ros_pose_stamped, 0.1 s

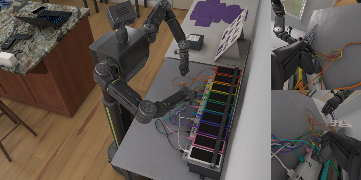R 421 137 108, 22 10 -97, -42 91 0, 3, tips 15 28 91, 15 49 92, 6 38 51, -8 37 46, -19 36 42. L 266 336 114, 36 4 -93, -19 98 -3, 13, tips 14 -22 90, 14 -58 92, 6 -37 63, -9 -34 56, -18 -33 50. Base. Camera 918 -864 1370, -49 51 -71, 79 60 -11
right_pose: {position: {x: 0.4213, y: 0.1368, z: 0.1075}, orientation: {x: -0.214, y: 0.969, z: 0.027, w: 0.119}}
right_gripper: {position: 0.0028}
right_thumb: {thumb_x: 0.0146, thumb_y: 0.0284, thumb_z: 0.0906}
right_index: {index_x: 0.0152, index_y: 0.0491, index_z: 0.0915}
right_middle: {middle_x: 0.0056, middle_y: 0.0385, middle_z: 0.0515}
right_ring: {ring_x: -0.0084, ring_y: 0.0368, ring_z: 0.0461}
right_little: {little_x: -0.0185, little_y: 0.0358, little_z: 0.0418}
left_pose: {position: {x: 0.2659, y: 0.3356, z: 0.1136}, orientation: {x: -0.095, y: 0.978, z: 0.001, w: 0.187}}
left_gripper: {position: 0.0127}
left_thumb: {thumb_x: 0.0143, thumb_y: -0.0219, thumb_z: 0.0901}
left_index: {index_x: 0.0144, index_y: -0.0577, index_z: 0.0917}
left_middle: {middle_x: 0.0055, middle_y: -0.0367, middle_z: 0.0625}
left_ring: {ring_x: -0.0085, ring_y: -0.0338, ring_z: 0.0558}
left_little: {little_x: -0.0182, little_y: -0.0329, little_z: 0.0501}
base: {forward: 0.0000, left: 0.0000, turn_left: 0.000}

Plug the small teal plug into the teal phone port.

right_pose: {position: {x: 0.4502, y: 0.1418, z: 0.1010}, orientation: {x: -0.200, y: 0.972, z: 0.026, w: 0.124}}
right_gripper: {position: 0.0000}
right_thumb: {thumb_x: 0.0161, thumb_y: 0.0435, thumb_z: 0.0815}
right_index: {index_x: 0.0185, index_y: 0.0341, index_z: 0.0805}
right_middle: {middle_x: 0.0056, middle_y: 0.0386, middle_z: 0.0512}
right_ring: {ring_x: -0.0085, ring_y: 0.0367, ring_z: 0.0463}
right_little: {little_x: -0.0182, little_y: 0.0357, little_z: 0.0418}
left_pose: {position: {x: 0.2660, y: 0.3357, z: 0.1134}, orientation: {x: -0.095, y: 0.978, z: 0.001, w: 0.187}}
left_gripper: {position: 0.0130}
left_index: {index_x: 0.0145, index_y: -0.0584, index_z: 0.0909}
left_middle: {middle_x: 0.0055, middle_y: -0.0367, middle_z: 0.0619}
left_ring: {ring_x: -0.0086, ring_y: -0.0334, ring_z: 0.0556}
left_little: {little_x: -0.0175, little_y: -0.0329, little_z: 0.0496}
